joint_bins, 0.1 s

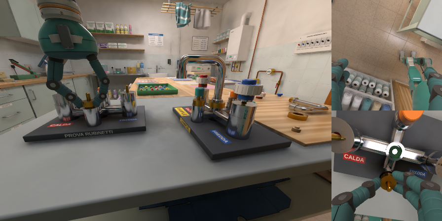R joints 125 39 -97 88 -70 78 -18, 498 -21 940, -1 -5 -100, -3 -100 5, 16, tips 0 -17 145, 12 17 146, -12 16 146. L joints 100 118 -48 124 -55 106 -51, 301 380 1116, 0 0 -100, 0 -100 0, 126, tips 0 75 145, 12 -74 147, -12 -74 147. Torso joints 432. Base. Head -30 20. Camera 184 -46 1009, 81 -47 -34, -50 -87 0

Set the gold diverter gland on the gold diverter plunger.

129 128 122 127 134 122 167 3 128 128 128 128 128 128 128 128 128 127 128 126 129 127 126 128 255 128 128 128 128 128 128 128 128 128 130 128 128 128 128 128
